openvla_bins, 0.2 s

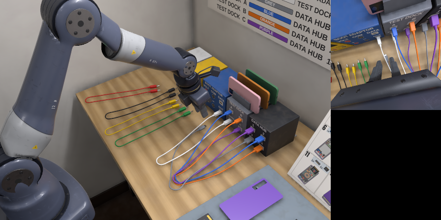R 118 3 1018, 34 60 73, 52 52 -67, 24. Camera 771, -9 -75 -66

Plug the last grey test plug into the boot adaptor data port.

129 133 133 128 128 128 55
